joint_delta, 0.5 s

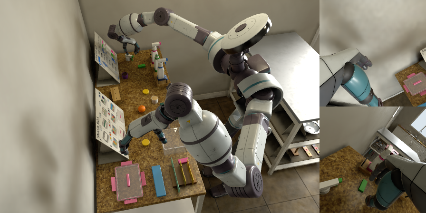R joints -47 130 12 47 -51 95 -29, 593 -807 168, 0 2 -100, -100 -8 0, 44, tips 21 26 153, 34 90 155, 9 91 154. L joints 108 58 -34 96 71 -112 24, 664 447 634, 0 0 -100, -100 0 0, 119, tips 21 14 152, 30 -130 154, 6 -130 154. Torso joints 495. Base. Camera 703 981 1398, -12 -67 -73, -98 21 -3

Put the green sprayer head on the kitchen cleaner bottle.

R439493493452367305185499t500500500m500500500 L500500500500501500500500 B500500500
